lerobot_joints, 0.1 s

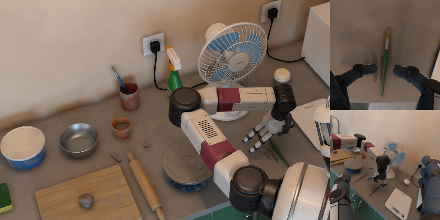R joints 146 76 65 144 -21 -13 27, 351 -65 411, 25 96 -7, 90 -21 37, 126, tips 0 -75 145, 23 74 147, 0 74 147, -23 74 147. L joints 95 56 84 119 79 85 19, 489 256 51, 15 6 -99, 71 -70 7, 26, tips 0 23 129, 23 -102 129, 0 -21 130, -23 -103 129. Torso joints 229. Camera -763 87 1469, 63 29 -72, 39 -92 -3
{"right_j1.pos": 145.6, "right_j2.pos": 75.7, "right_j3.pos": 65.1, "right_j4.pos": 143.8, "right_j5.pos": -21.2, "right_j6.pos": -12.9, "right_j7.pos": 27.3, "right_grip.pos": 100, "right_thumb_x.pos": 0.0, "right_thumb_y.pos": -75.3, "right_thumb_z.pos": 145.1, "right_index_x.pos": 23.0, "right_index_y.pos": 73.6, "right_index_z.pos": 146.7, "right_middle_x.pos": 0.0, "right_middle_y.pos": 73.6, "right_middle_z.pos": 146.7, "right_ring_x.pos": -23.0, "right_ring_y.pos": 73.6, "right_ring_z.pos": 146.7, "left_j1.pos": 95.2, "left_j2.pos": 56.1, "left_j3.pos": 84.1, "left_j4.pos": 118.8, "left_j5.pos": 79.3, "left_j6.pos": 84.8, "left_j7.pos": 19.4, "left_grip.pos": 21, "left_thumb_x.pos": 0.0, "left_thumb_y.pos": 23.2, "left_thumb_z.pos": 128.6, "left_index_x.pos": 23.0, "left_index_y.pos": -102.5, "left_index_z.pos": 129.3, "left_middle_x.pos": 0.0, "left_middle_y.pos": -20.9, "left_middle_z.pos": 130.4, "left_ring_x.pos": -23.0, "left_ring_y.pos": -102.5, "left_ring_z.pos": 129.3, "t1.pos": 229.4}

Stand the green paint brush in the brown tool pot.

{"right_j1.pos": 145.6, "right_j2.pos": 75.7, "right_j3.pos": 65.1, "right_j4.pos": 143.8, "right_j5.pos": -21.2, "right_j6.pos": -13.0, "right_j7.pos": 27.3, "right_grip.pos": 100, "right_thumb_x.pos": 0.0, "right_thumb_y.pos": -75.3, "right_thumb_z.pos": 145.1, "right_index_x.pos": 23.0, "right_index_y.pos": 73.6, "right_index_z.pos": 146.8, "right_middle_x.pos": 0.0, "right_middle_y.pos": 73.6, "right_middle_z.pos": 146.8, "right_ring_x.pos": -23.0, "right_ring_y.pos": 73.6, "right_ring_z.pos": 146.8, "left_j1.pos": 93.4, "left_j2.pos": 53.0, "left_j3.pos": 83.0, "left_j4.pos": 111.8, "left_j5.pos": 84.2, "left_j6.pos": 85.1, "left_j7.pos": 14.3, "left_grip.pos": 21, "left_thumb_x.pos": 0.0, "left_thumb_y.pos": 23.1, "left_thumb_z.pos": 128.6, "left_index_x.pos": 23.0, "left_index_y.pos": -102.4, "left_index_z.pos": 129.6, "left_middle_x.pos": 0.0, "left_middle_y.pos": -20.9, "left_middle_z.pos": 130.2, "left_ring_x.pos": -23.0, "left_ring_y.pos": -102.4, "left_ring_z.pos": 129.5, "t1.pos": 229.3}
